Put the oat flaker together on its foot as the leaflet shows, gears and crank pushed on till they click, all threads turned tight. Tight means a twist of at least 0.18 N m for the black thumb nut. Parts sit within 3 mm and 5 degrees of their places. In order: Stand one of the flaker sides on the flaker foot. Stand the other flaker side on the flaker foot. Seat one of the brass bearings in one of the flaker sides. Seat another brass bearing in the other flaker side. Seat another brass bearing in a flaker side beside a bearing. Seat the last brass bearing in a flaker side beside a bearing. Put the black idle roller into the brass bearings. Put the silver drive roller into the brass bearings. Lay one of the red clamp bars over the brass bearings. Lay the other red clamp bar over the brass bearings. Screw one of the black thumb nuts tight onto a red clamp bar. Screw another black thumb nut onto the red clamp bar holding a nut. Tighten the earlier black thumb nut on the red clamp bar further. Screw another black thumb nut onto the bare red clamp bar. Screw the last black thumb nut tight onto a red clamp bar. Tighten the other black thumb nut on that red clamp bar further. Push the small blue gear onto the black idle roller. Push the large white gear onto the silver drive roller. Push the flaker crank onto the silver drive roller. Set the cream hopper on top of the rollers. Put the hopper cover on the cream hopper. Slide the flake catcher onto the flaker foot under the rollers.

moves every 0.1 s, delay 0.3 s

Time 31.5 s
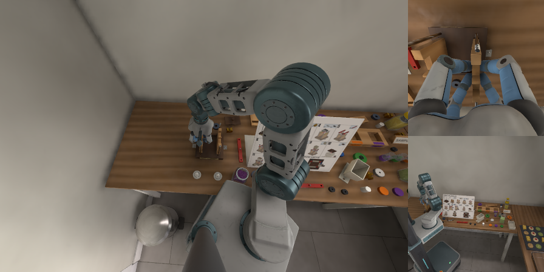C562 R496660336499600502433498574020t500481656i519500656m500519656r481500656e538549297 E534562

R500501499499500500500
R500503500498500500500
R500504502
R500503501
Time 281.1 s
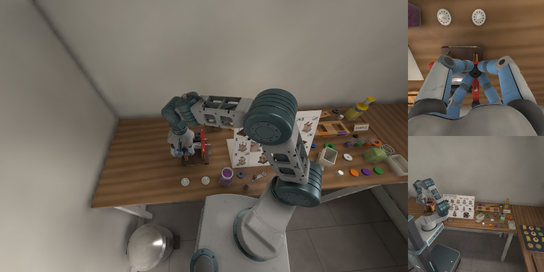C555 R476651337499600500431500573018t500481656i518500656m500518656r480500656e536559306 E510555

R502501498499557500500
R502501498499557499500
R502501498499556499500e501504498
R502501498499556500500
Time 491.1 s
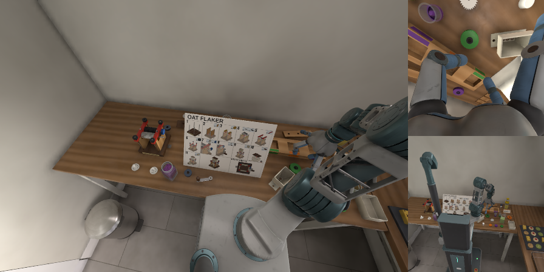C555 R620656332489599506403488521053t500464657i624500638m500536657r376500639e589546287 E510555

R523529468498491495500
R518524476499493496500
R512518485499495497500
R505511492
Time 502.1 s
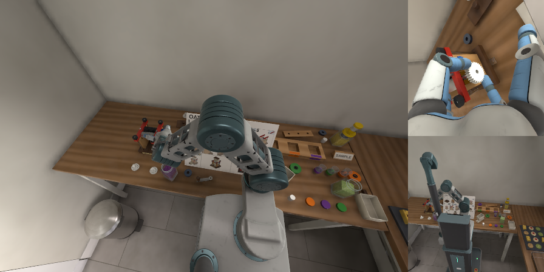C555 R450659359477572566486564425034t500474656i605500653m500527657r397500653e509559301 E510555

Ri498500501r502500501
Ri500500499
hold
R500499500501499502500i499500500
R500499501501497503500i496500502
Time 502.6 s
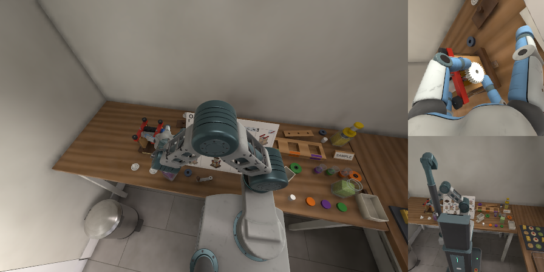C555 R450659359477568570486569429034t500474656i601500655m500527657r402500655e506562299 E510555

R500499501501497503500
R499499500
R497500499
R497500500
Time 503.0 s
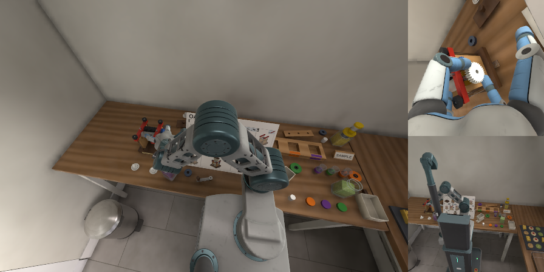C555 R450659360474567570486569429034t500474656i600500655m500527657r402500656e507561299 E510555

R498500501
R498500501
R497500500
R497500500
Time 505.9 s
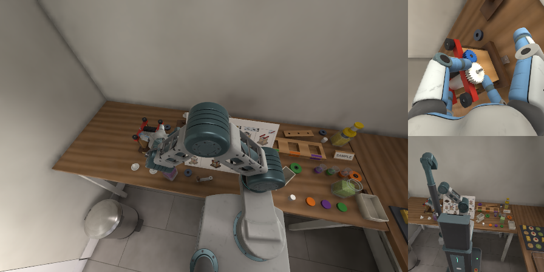C555 R443658361473566570486569429032t500476655i597500655m500527657r403500656e502563299 E510555

hold
R500500500t500515493m500472485
R498500500t500499500m500499500
Rt500498500m500502500
Rt500497500m500504500
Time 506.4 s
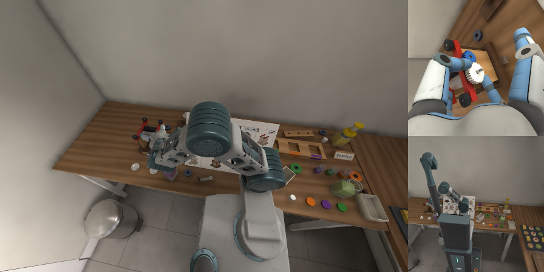C555 R443658361473566570486569429032t500476655i597500655m500527657r403500656e503563299 E510555

R503497497t500490501i508500496m500510500r492500496
R507494493t500487501i514500492m500512500r483500490
R511491489t500491501i515500491m500508500r482500489
R512490488i514500491r483500488
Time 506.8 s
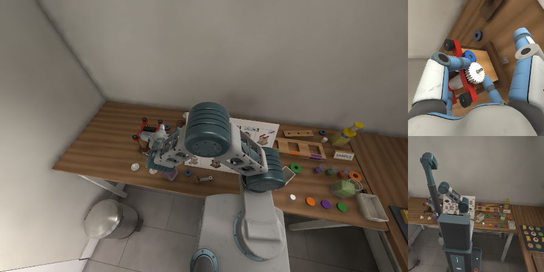C555 R443658361473566570486569429039t500472655i598500655m500530657r403500656e502563300 E510555

R511491489t500500501i511500493r488500491
R509493492i509500494r491500493
R505496496i507500494r496500497
Ri507500493r497500498
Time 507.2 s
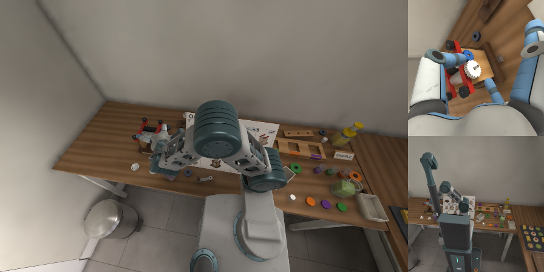C555 R447654356473566570485569429059t500461657i614500646m500539657r383500644e506560297 E510555

Ri507500494
Ri506500494r499500499
hold
Ri504500496
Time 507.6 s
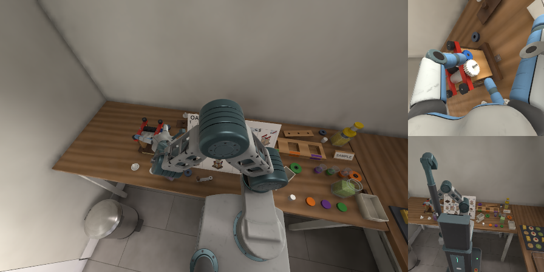C555 R449653355473566570485569429059t500461657i622500640m500539657r377500639e509558296 E510555

hold
hold
hold
hold
R496495499498501500500t500504500i499500501m500497500
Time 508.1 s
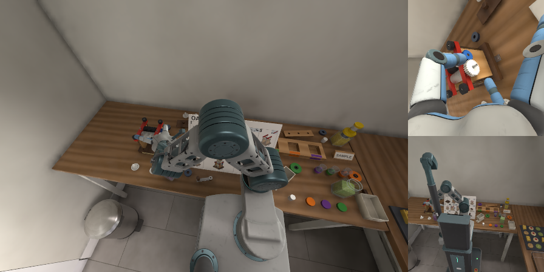C555 R449653355473566570485569429059t500461657i626500636m500539657r376500638e509558296 E510555

R491489498496501500500t500512500i498500502m500489500
R487484496493502500500t500512500i497500503m500489500
R488483494491503499500t500505500m500489500
R503490486488504499500t500504500m500495500
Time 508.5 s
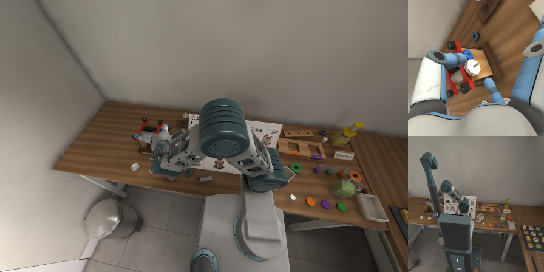C555 R448652354473567569485568428056t500463658i627500635m500538657r376500638e509558296 E510555

R520500478486505499500t500502500m500499500
R535508474486506499500t500508498i498500501m500492497r501500501
R542514471485506498500t500501500i499500500m500499500r501500500
R545516470484507498500t500505498i498500502m500492497r501500501
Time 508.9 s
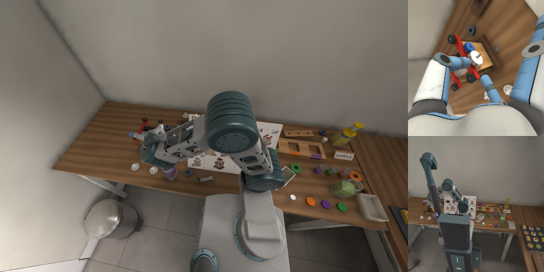C555 R447647349477577560482557420035t500473658i624500638m500527657r376500638e513555297 E510555

R546516470484507498500t500497501i501500499m500502502r499500499
R546518471485506497500r499500499
R546520473485506497500
R547523476484507497500
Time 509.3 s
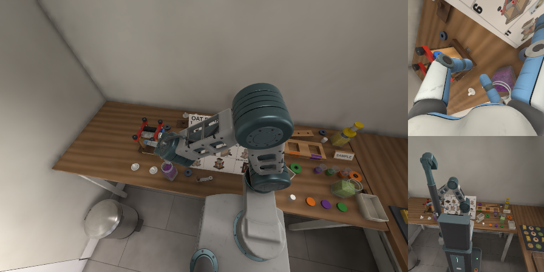C555 R464653337484588544475539411025t500478656i623500639m500522656r377500639e526550297 E510555

R548525479484508496500m500501500
R548526481485508495500
R547526482486507495500e512503502
R543526484486506496500e510507503
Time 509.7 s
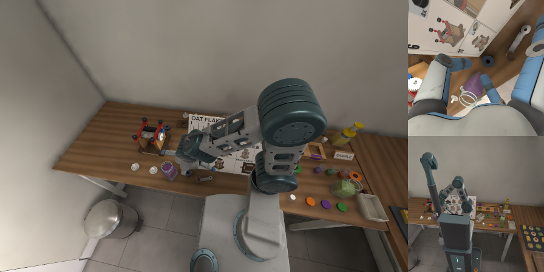C555 R484662325491596525467521408031t500475658i624500638m500525658r376500638e537548297 E510555

R538525486488506497500e507509504
R525521490492504498500e502508504
R514514494495502499500e498506505
R506507498e499502503
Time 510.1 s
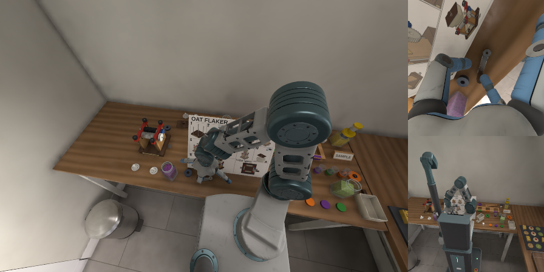C555 R503674318498600506459505409032t500475658i624500638m500525658r376500638e542550299 E510555

hold
hold
hold
R500503500500501499500
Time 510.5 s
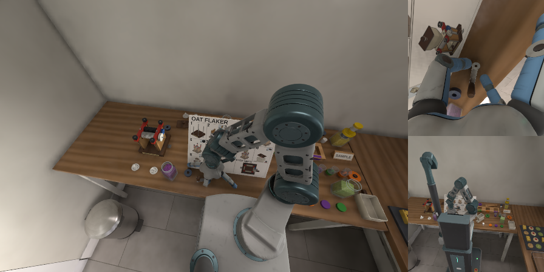C555 R509679315500600500456500410032t500475658i624500638m500525658r376500638e543552300 E510555

R500507499
R500512499500501500500
R500515500
R500513500
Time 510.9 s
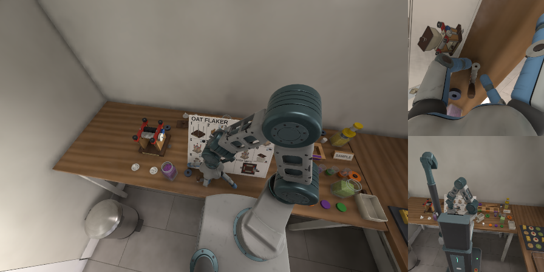C555 R508680315500600500455500410032t500475658i624500638m500525658r376500638e543553300 E510555

R500509500
R500505500
hold
hold
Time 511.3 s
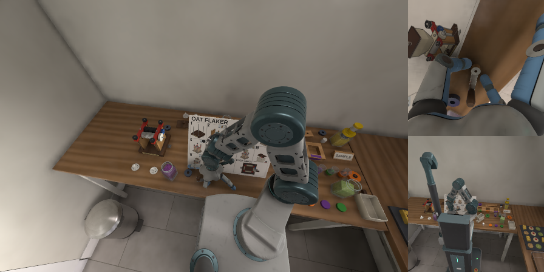C555 R508686315500600500455500411032t500475658i624500638m500525658r376500638e538555302 E510555

Rt500512500m500488500
Rt500510496i499500501m500485494r502500502
Rt500520489i497500503m500470483r505500505
Rt500526483i494500505m500462472r507500506
Rt500524486i493500505m500466476r507500506
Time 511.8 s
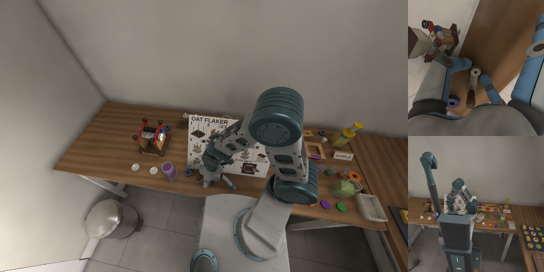C555 R508686315500600500455500411028t500477658i624500638m500524658r376500638e537556303 E510555

Ri493500505r507500505
Ri493500505m500466476r507500505
Ri493500505r507500505
Ri494500504m500465475r507500505
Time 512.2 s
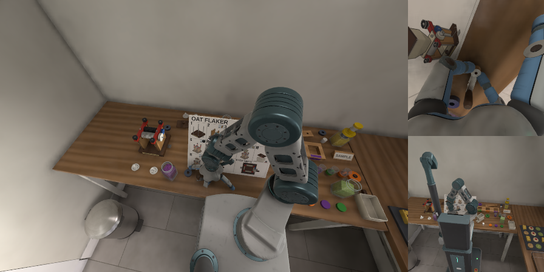C555 R508686315500600500455500411012t500484655i619500642m500515655r382500643e537556303 E510555

Rt500522487i494500504r507500505
Ri494500504r507500504
R500497500
R500494500i494500503
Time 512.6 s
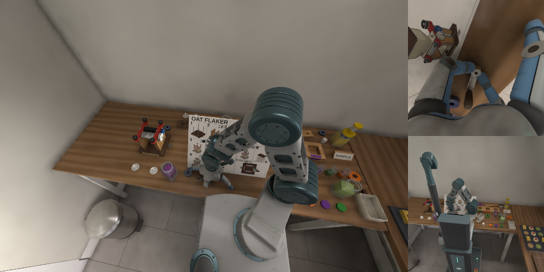C555 R508686315500600500455500411012t500485655i611500648m500516655r390500649e537556303 E510555

R500488500i494500503r504500502
R499481500500501500500
R496476501499504501500i496500502r504500502
R492474504499509501500
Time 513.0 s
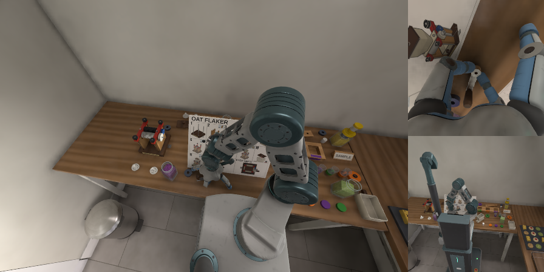C555 R508685315500600500455500411012t500485655i605500652m500516655r397500653e538556302 E510555

R488474506499514502500i497500502r503500501
R484475507498517502500
R482475508498518503500
R481475508498519503500
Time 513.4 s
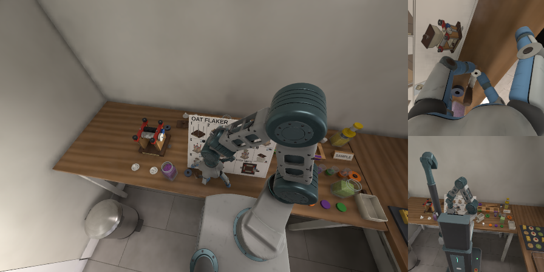C555 R507676316499600499449499414012t500485655i600500654m500516656r401500655e545551300 E510555

R481475508498520503500
R482476508498519503500
R482476509498519503500
R482476508498519503500
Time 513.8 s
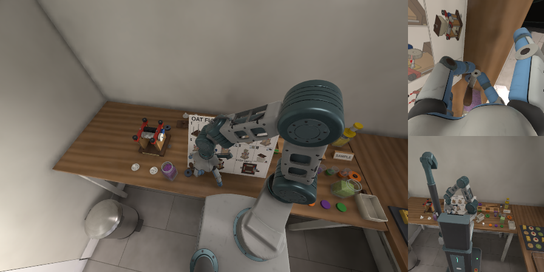C555 R499665319495600498428495430012t500485655i598500656m500516656r403500656e549549299 E510555

R482476508498519503500
R482476508498519503500
R482475508498519503500
R481475507498519503500
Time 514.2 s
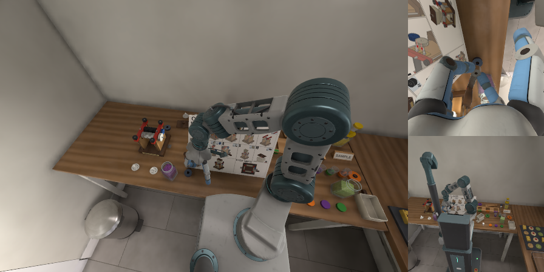C555 R491654322490599497412490454012t500485655i598500656m500516656r403500656e551548299 E510555

R482476507499519503500
R482476508499519503500
R482476508498519503500
R482475508498520503500
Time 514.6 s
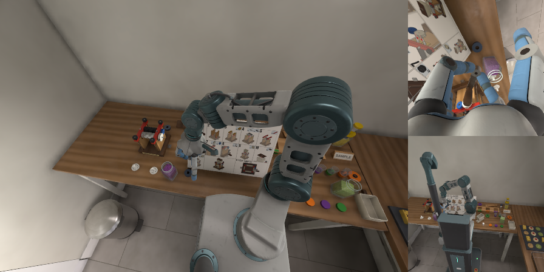C555 R483644326485599498403485481012t500485655i598500656m500516656r403500656e551548299 E510555

R481476508498519503500
R481476508498519503500m500464473
R481479509498519503500
R481483512498519503500
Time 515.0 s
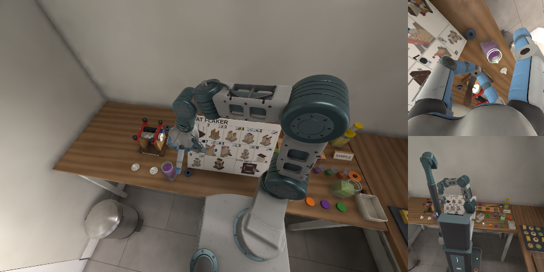C555 R475633329481598500402481510012t500485655i598500656m500516656r403500656e550547300 E510555

R480489517497519504500
R479496521496519504500
R479499522495518504500
R479500522495518504500
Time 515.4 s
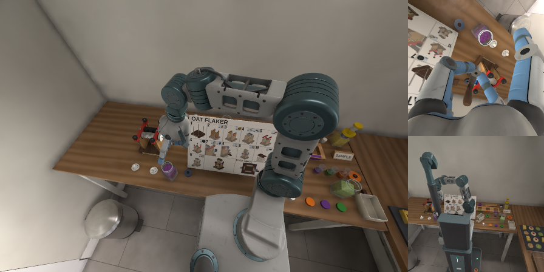C555 R467624333477597503410478538012t500485655i598500656m500516656r403500656e546548302 E510555

R479500523496519505500
R479500524496519505500
R479501523496518504500
R480502523495518504500e484511515
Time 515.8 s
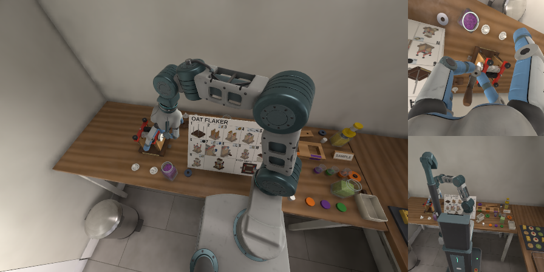C555 R458623342473596503425477563012t500485655i598500656m500516656r403500656e538550307 E510555

R484505523495518504500
R491509524495518505500
R495514525494518505500
R499518524494518504500
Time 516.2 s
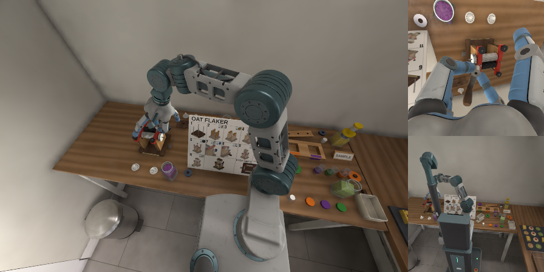C555 R449624352469595504447479582012t500485655i598500656m500516656r403500656e531553313 E510555

R501519525494518504500
R501519524494518505500
R501520525493518505500t500521488
R501520525493518505500
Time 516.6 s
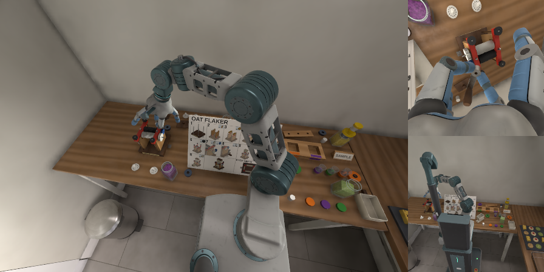C555 R446629363464593505472484595012t500485655i598500656m500516656r403500656e527557319 E510555

R501520523494517504500
R501520520495515503500
R501519515497511503500
R501517509498506502500
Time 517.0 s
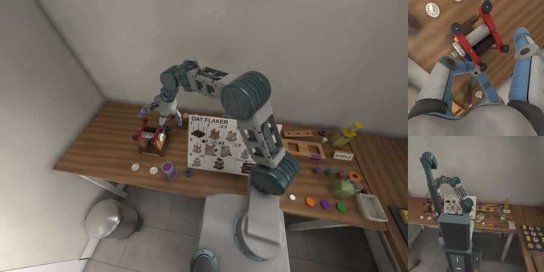C555 R446638373460591505500494600012t500484655i598500656m500515655r403500656e525561326 E510555

R501512504
hold
R500501500
hold
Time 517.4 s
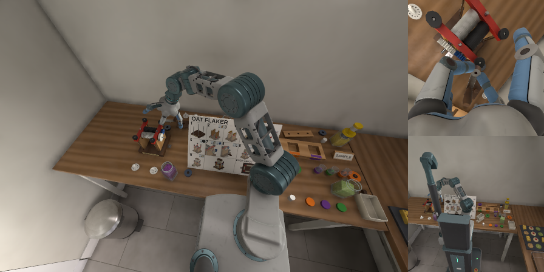C555 R446646380457590507516500599012t500484655i598500656m500515655r403500656e524565330 E510555

hold
R500502499
R501505499501500500500
R501506499
